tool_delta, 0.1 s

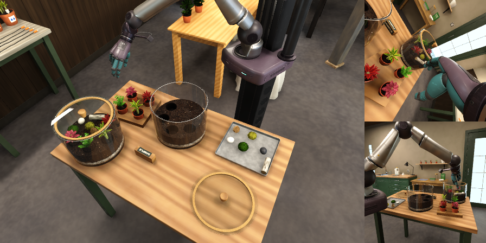R -328 686 945, -33 95 -1, -28 -10 -96, 81, tips 15 -1 124, 24 95 126, 6 94 125, -10 40 66, -21 39 60. Base. Camera 930, -3 75 66, 100 4 0

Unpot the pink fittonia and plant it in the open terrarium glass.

R526473556499494478499t500501500i500500500m500500500r500500500l500500500 B500500500
